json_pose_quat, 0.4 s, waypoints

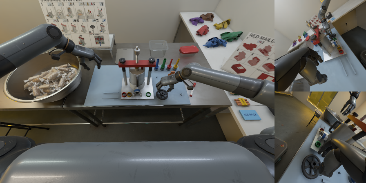R 479 -186 81, -1 0 -100, 15 99 0, 41, tips 17 18 123, 26 75 125, 6 75 125, -13 40 66. L 549 258 233, 0 0 -100, -31 95 0, 42, tips 17 -18 123, 26 -77 124, 6 -76 124, -13 -41 66. Base. Head 0 58. Camera 119 -1 654, 52 0 -85, -1 -100 0
{"right": {"position": [0.479, -0.186, 0.081], "rotation": [0.004, -0.075, -0.997, -0.002], "gripper": 0.041, "thumb": [0.017, 0.018, 0.123], "index": [0.026, 0.075, 0.125], "middle": [0.006, 0.075, 0.125], "ring": [-0.013, 0.040, 0.066]}, "left": {"position": [0.549, 0.258, 0.233], "rotation": [0.001, 0.157, -0.988, 0.000], "gripper": 0.042, "thumb": [0.017, -0.018, 0.123], "index": [0.026, -0.077, 0.124], "middle": [0.006, -0.076, 0.124], "ring": [-0.013, -0.041, 0.066]}, "base": [0.000, 0.000, 0.000], "head": [-0.008, 1.020]}

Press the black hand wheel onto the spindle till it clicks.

{"right": {"position": [0.481, -0.188, 0.061], "rotation": [0.003, -0.074, -0.997, -0.001], "index": [0.026, 0.076, 0.125], "middle": [0.006, 0.076, 0.125]}, "left": {"position": [0.549, 0.259, 0.233], "rotation": [0.006, 0.157, -0.988, -0.001], "gripper": 0.043, "index": [0.027, -0.077, 0.124]}}
